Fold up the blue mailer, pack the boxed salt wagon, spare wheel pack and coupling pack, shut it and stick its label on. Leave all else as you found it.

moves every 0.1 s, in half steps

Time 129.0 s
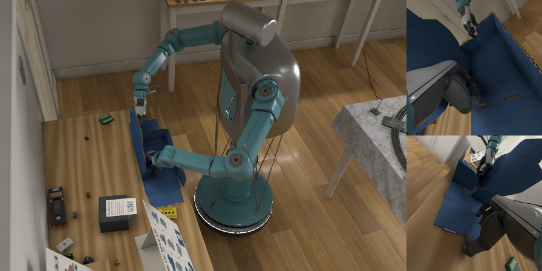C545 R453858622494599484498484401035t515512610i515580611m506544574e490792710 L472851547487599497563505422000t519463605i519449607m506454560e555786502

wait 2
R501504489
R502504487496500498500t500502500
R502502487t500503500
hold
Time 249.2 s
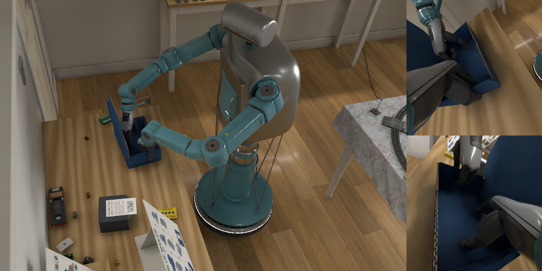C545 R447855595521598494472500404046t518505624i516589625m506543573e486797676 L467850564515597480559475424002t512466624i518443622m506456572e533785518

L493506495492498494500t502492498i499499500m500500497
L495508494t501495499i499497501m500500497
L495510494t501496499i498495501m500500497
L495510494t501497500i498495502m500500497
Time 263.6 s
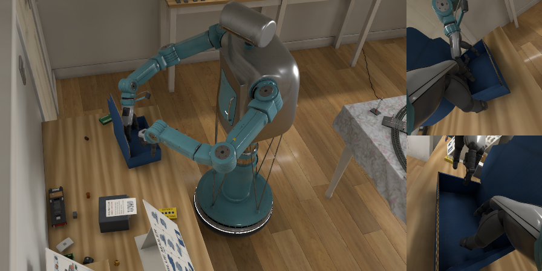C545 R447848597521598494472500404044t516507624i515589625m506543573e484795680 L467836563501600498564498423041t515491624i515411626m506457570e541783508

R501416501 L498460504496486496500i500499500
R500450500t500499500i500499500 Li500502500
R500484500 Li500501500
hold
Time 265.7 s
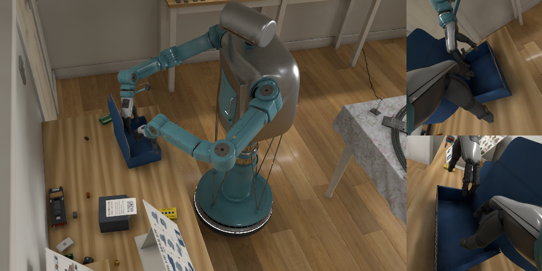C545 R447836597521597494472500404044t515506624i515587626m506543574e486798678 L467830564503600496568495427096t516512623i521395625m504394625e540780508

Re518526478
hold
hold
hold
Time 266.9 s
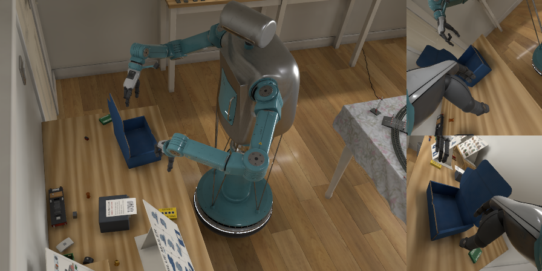C545 R445817621499599487460488409045t515506624i515588626m506543574e493801704 L486823535491599495547500412074t515496624i521407625m504408625e569774493

R493446590495514518500 L562478411497522508500t500498500i500501500m500502500
R493446590495514521500 L562478411497522508500t500502500i500502500m500503500
R493444590495514521500 L562476411498522507500t500502500i500502500
R491444589495514518500 L562478411498524507500m500501500
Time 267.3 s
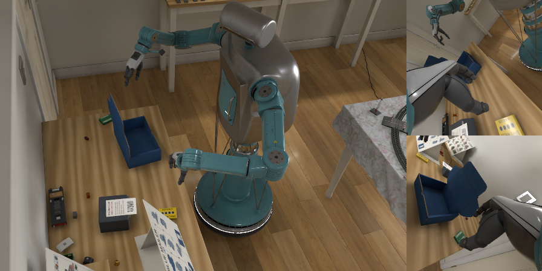C545 R442804643480597483452476416045t515506624i515588626m506543574e500797722 L501817513482598495530501405069t515495624i521410625m504410625e584768490

R491446589495514518500 L562480411498524507500
R491446589495514518500 L562478411497522508500
R491446589495514521500e552472561 L562478411498522510500
R491446589495514521500e554474554 L562478411497524508500
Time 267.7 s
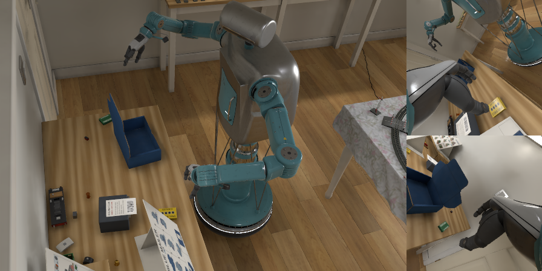C545 R440792663465592482448465422045t515506624i515588626m506543574e511791736 L514812494474597498513501401070t515495624i521411625m504411625e593764490

R491448589496514520500e554478548 L561480410498524507500
R491446589496514520500e551490535 L556480416498522507500
R491446589495514521500e543508518 L535488449
R493450585495514518500e534520507 L514496482497504500500
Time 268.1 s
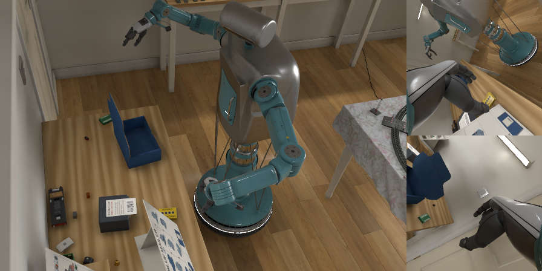C545 R438779682449584483447454429045t515506624i515588626m506543574e521789744 L525808479469595502498501400070t515496624i521411625m504411625e595762490

R495472554497510511500
R498490518
hold
hold
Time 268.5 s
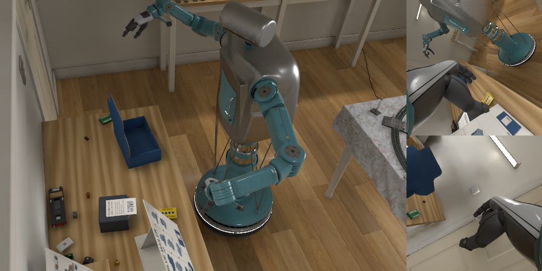C545 R437775689444581484446450432045t515506624i515588626m506543574e524791744 L526808478469595501498500400070t515496624i521411625m504411625e595762490

hold
hold
hold
L501498499
R501500501
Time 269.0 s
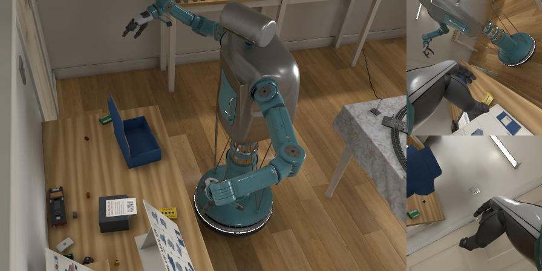C545 R437775688444582484446450432045t515506624i515588626m506543574e524791744 L526808478469595501498500400070t515496624i521411625m504411625e595762490

hold
R500500500
hold
B501502500
B504508500
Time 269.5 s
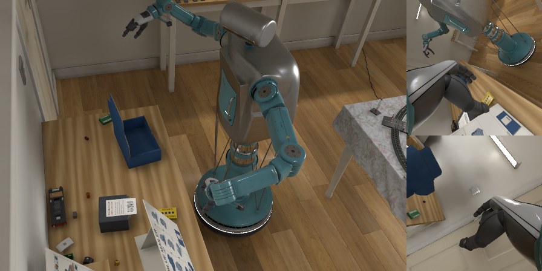C545 R437775688444582484446450432045t515506624i515588626m506543574e524791743 L526807478469595500498500400070t515496624i521411625m504411625e595762490

B509517500
B513527500
L499504496 B517535501
B521542501
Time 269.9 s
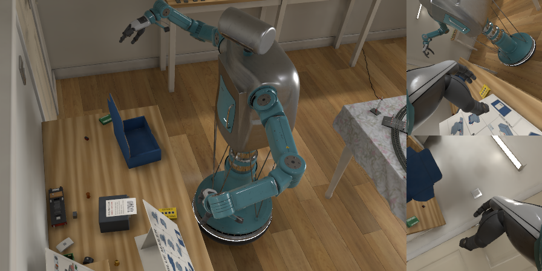C545 R435775674444581484446450432045t515506624i515588626m506543574e521791731 L523807463469595500498500400070t515496624i521411625m504411625e593762478

B524548500
B527552500
B529556501
B529558501
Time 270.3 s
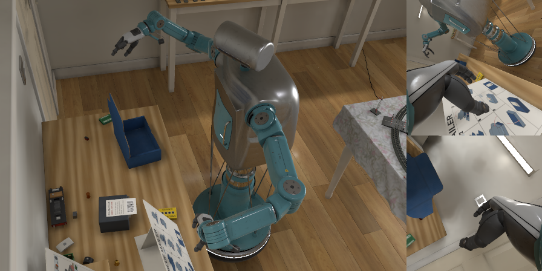C545 R429775647444582484446450432045t515506624i515588626m506543574e516791706 L518808437469595500498500400070t515496624i521411625m504411625e588762453

B529559500
B529558500
B528556501
B527552501
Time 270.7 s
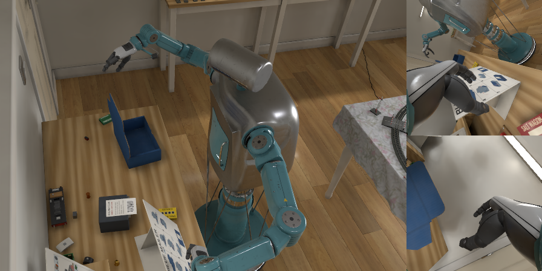C545 R424775618444582484446450432045t515506624i515588626m506543574e511791677 L514808408469595500498500400070t515496624i521411625m504411625e584762424

B524548500
B521542500
B518535500
B514527500
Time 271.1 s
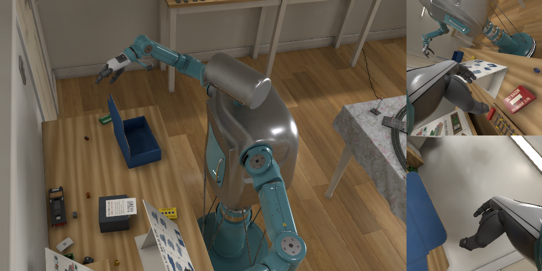C545 R421775598444582484446450432045t515506624i515588626m506543574e507791656 L510808388469595501498500400070t515496624i521411625m504411625e580762403

B509518500
B504509500
hold
hold
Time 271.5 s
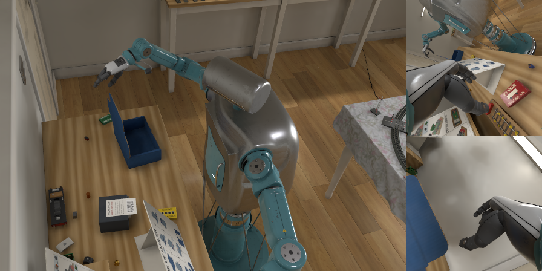C545 R420775595444582484446450432045t515506624i515588626m506543574e506791650 L510808385469595501498500400070t515496624i521411625m504411625e579762397

hold
hold
hold
hold
hold
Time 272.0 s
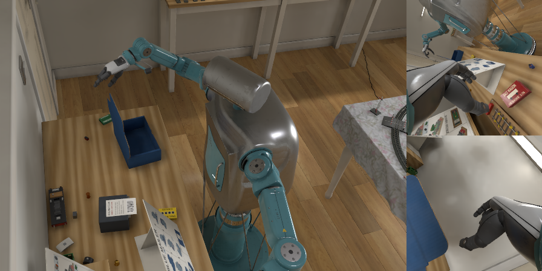C545 R420775595444582484446450432045t515506624i515588626m506543574e506791650 L510808385469595500498500400070t515496624i521411625m504411625e579762397

L497536500
L497574500
L497590500
L499586501
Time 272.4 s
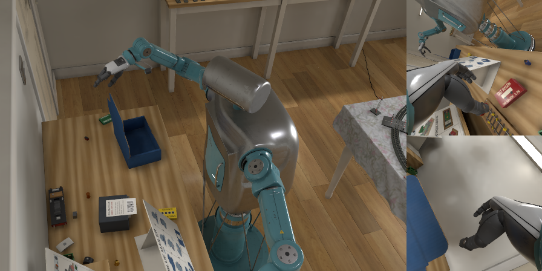C545 R420775595444582484446450432045t515506624i515588626m506543574e506791650 L509818384469595501499500400070t515496624i521411625m504411625e578765397

L499572501
L500556500
L500530500
L500510500
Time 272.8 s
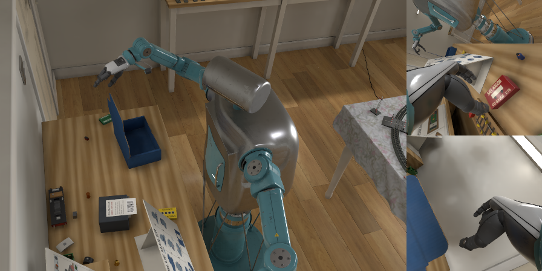C545 R420775595444582484446450432045t515506624i515588626m506543574e506791650 L509832385469595501498500400070t515496624i521411625m504411625e576768397

hold
hold
hold
L501530499
L503560497
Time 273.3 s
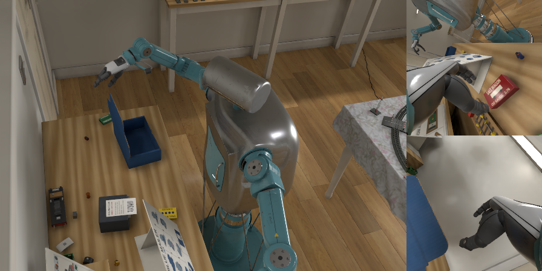C545 R420775595444582484446450432045t515506624i515588626m506543574e506791650 L509835385469595500499500400070t515496624i521411625m504411625e575769397

L504570499500502500500
L503562497
L503550500
L501540499
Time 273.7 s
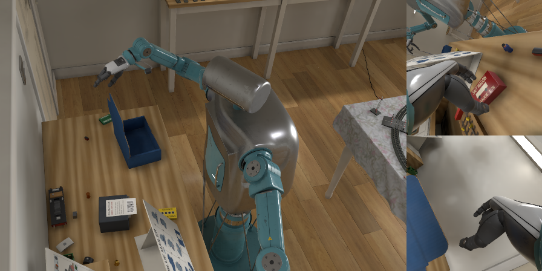C545 R420775595444582484446450432045t515506624i515588626m506543574e506791650 L510848384469595501498500400070t515496624i521411625m504411625e572775398

L501532499
L500526500
L500514500
L500504500
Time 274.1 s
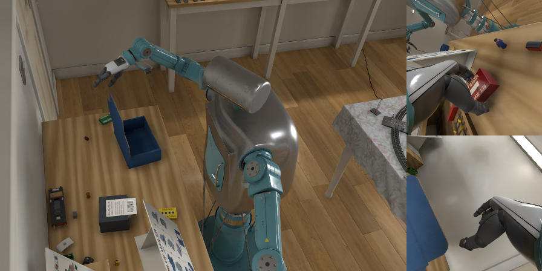C545 R420775595444582484446450432045t515506624i515588626m506543574e506791650 L510853384469595501498500400070t515496624i521411625m504411625e570778399

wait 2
Lt500497500i500503500m500503500
Lt500491500i500508500m500508500
Lt500488500i500512500m500512500
Lt500488500i500512500m500512500
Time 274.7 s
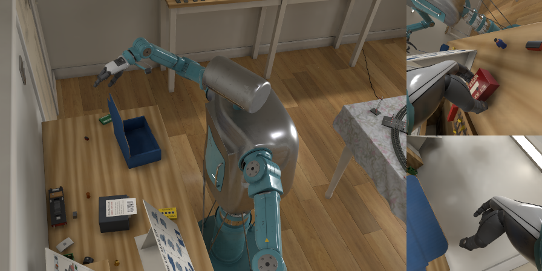C545 R420775595444582484446450432045t515506624i515588626m506543574e506791650 L510854384469595501498500400056t515489624i521418625m504417625e570778399

Lt500498500i500501500m500501500
Lt501493499i500504499m500501499
Lt501485498i500507499m500502499
Lt501482497i500511498m500505499
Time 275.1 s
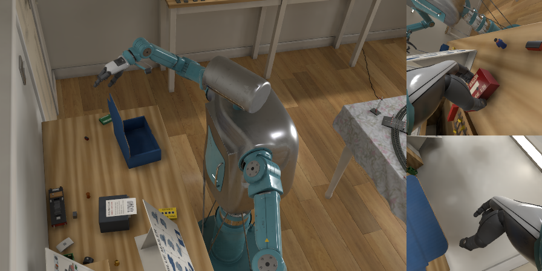C545 R420775595444582484446450432045t515506624i515588626m506543574e506791650 L510853384469595501498500400048t515484624i521421625m504421625e570778399

Lm500505499
Lt501483497i499513498m500508499
hold
hold
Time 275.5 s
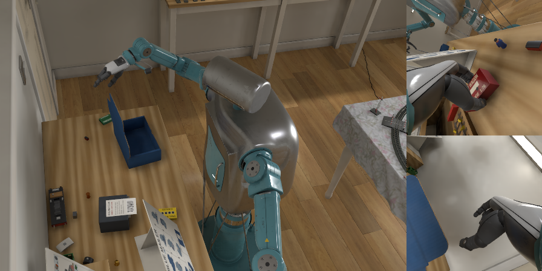C545 R420775595444582484446450432045t515506624i515588626m506543574e506791650 L510853384469595501498500400047t515484624i521422625m504422625e570778399

L500462500
L500422500
L504402502
L510402505
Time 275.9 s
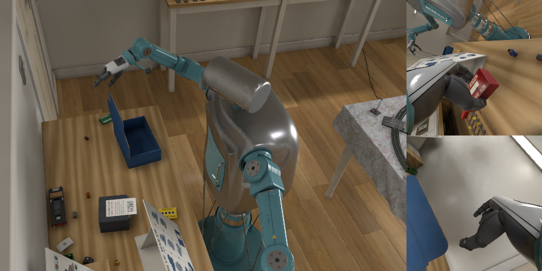C545 R420775595444582484446450432045t515506624i515588626m506543574e506791650 L510837384469595500498499400047t515484624i521422625m504422625e575771397

L517400504
L521396505
L525394507
L526394508
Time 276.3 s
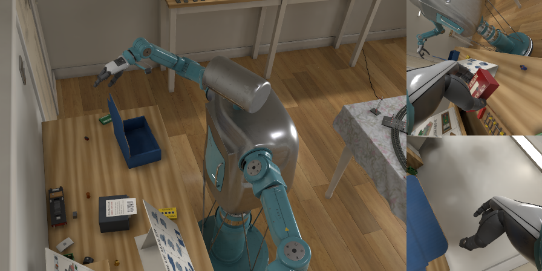C545 R420775595444582484446450432045t515506624i515588626m506543574e506791650 L514818385469595500498499400047t515484624i521422625m504422625e583761398

L526394508
L525402510
L517440507
L506478500
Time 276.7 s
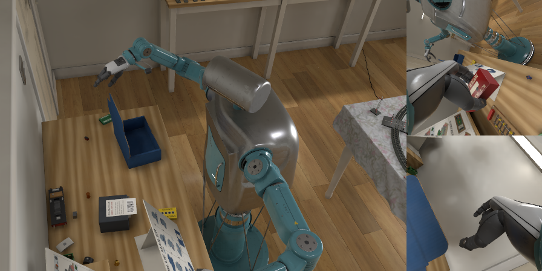C545 R420775595444582484446450432045t515506624i515588626m506543574e506791650 L520798387469595500498499400047t515484624i521422625m504422625e589755399

hold
hold
B500499500
B497494500
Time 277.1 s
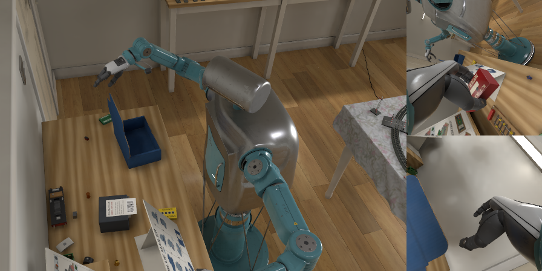C545 R420775595444582484446450432045t515506624i515588626m506543574e506791650 L519798387469595501498500400047t515484624i521422625m504422625e588755399

Lt500482497 B493484500
L501498504 B488472500
B484462500
B480454500
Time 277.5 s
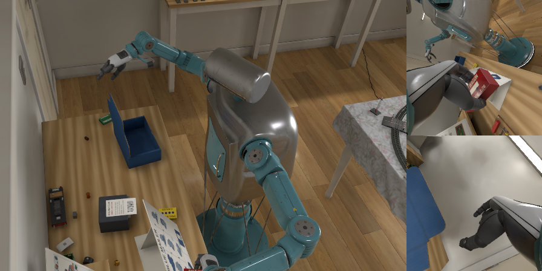C545 R422775607444582484446450432045t515506624i515588626m506543574e508791662 L521799399469595501498500400047t515484624i521422625m504422625e590755411

B478448501
B476444501
B476443500
B476444500
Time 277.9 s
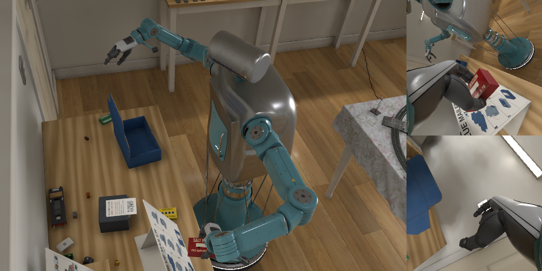C545 R425775637444582484446450432045t515506624i515588626m506543574e511791689 L524798429469595500498500400047t515484624i521422625m504422625e593755438

B478447500
B480452500
B483460500
B487470501
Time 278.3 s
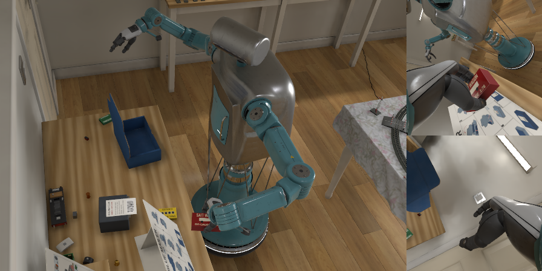C545 R427775659444582484447450432045t515506624i515588626m506543574e513791712 L527798451469595500498500400047t515484624i521422625m504422625e596755461

B492480501
B496491500
hold
hold
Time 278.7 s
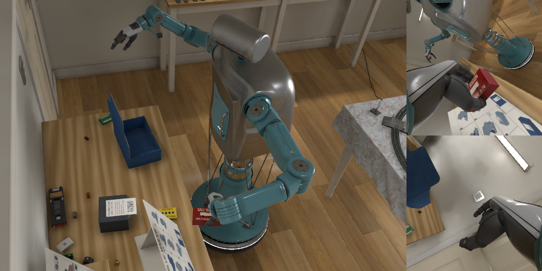C545 R428775662444582484447450432045t515506624i515588626m506543574e514791718 L527798455469595500498500400047t515484624i521422625m504422625e597755467

hold
hold
hold
hold
hold
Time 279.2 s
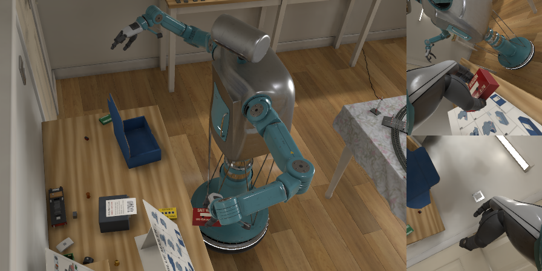C545 R428775662444582484447450432045t515506624i515588626m506543574e514791718 L527798455469595500498500400047t515484624i521422625m504422625e596755467

L467510529500496500500
L432518559500492500500
L417522572500492500500
L417522572500492500500
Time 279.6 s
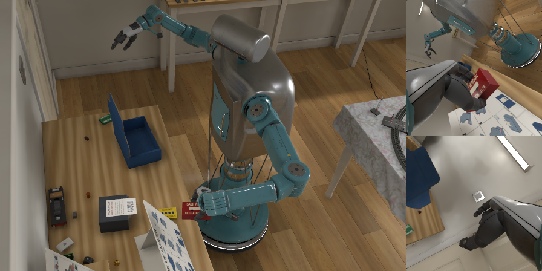C545 R428775662444582484447450432045t515506624i515588626m506543574e514791718 L516802465470595499502500400047t515484624i521422625m504422625e592759466

L421522571500490500500
L422522572501490501500
L428522578500492503500
L433522581500492503500
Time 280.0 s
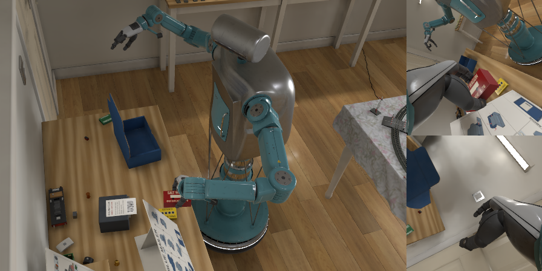C545 R428775662444582484447450432045t515506624i515588626m506543574e514791718 L499807481470595497509500400047t515484624i521422625m504422625e582766465

L440522586501490501500
L447522591501490501500
L452522594500492500500e456524505
L458522597500492500500
